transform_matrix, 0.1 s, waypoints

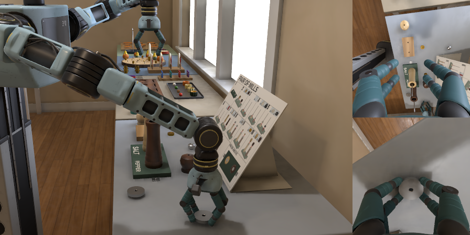R 593 -302 15, 0 0 -100, -98 21 0, 31, tips 19 -24 130, 19 23 130, -19 24 131, -19 -24 131. L 354 298 341, 0 0 -100, 99 13 0, 50, tips 19 33 131, 19 -33 131, -19 -33 131, -19 33 131. Base. Camera 606 -1130 542, -10 95 -31, 99 11 1
right matrix: -0.214 -0.977 0.000 0.593 -0.977 0.214 0.002 -0.302 -0.002 0.001 -1.000 0.015; gripper: 0.031; thumb: 0.019 -0.024 0.130; index: 0.019 0.023 0.130; middle: -0.019 0.024 0.131; ring: -0.019 -0.024 0.131
left matrix: -0.134 0.991 0.001 0.354 0.991 0.134 -0.001 0.298 -0.001 0.000 -1.000 0.341; gripper: 0.050; thumb: 0.019 0.033 0.131; index: 0.019 -0.033 0.131; middle: -0.019 -0.033 0.131; ring: -0.019 0.033 0.131
base: 0.000 0.000 0.000

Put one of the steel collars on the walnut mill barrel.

right matrix: -0.214 -0.977 0.004 0.594 -0.977 0.214 0.007 -0.302 -0.008 -0.002 -1.000 0.017; gripper: 0.016; thumb: 0.019 -0.016 0.128; index: 0.019 0.008 0.126; middle: -0.019 0.008 0.126; ring: -0.019 -0.008 0.126
left matrix: -0.133 0.991 0.000 0.354 0.991 0.133 -0.001 0.298 -0.001 0.000 -1.000 0.340; thumb: 0.019 0.033 0.132
